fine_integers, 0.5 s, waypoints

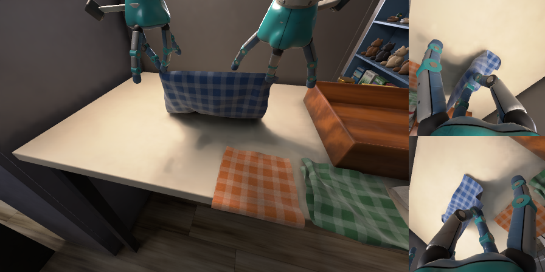R 514 -28 165, 37 0 -93, -91 21 -37, 0, tips 0 -5 124, 76 0 122, 0 3 127, -76 0 122. L 511 217 167, 9 -2 -100, 19 98 0, 0, tips 0 0 122, 75 0 122, 0 -8 126, -83 0 119. Base. Head 14 40. Camera 159 21 280, 74 19 -65, 25 -97 0
51375,-2827,16496,-17798,21909,-3432,0,0,-451,12440,7555,0,12207,0,306,12652,-7576,0,12182,51105,21700,16667,2893,30380,-131,0,0,-25,12230,7521,0,12212,0,-791,12627,-8312,0,11875,0,0,0,2485,7011

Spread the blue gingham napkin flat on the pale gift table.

50125,-2861,14296,-17805,21908,-3426,0,0,1287,11403,7550,0,12210,0,-2478,10947,-7579,0,12189,49935,21714,14532,2894,30385,-119,0,0,-1378,11354,7579,0,12185,0,1864,10873,-8457,0,11743,-24,0,0,2485,6994
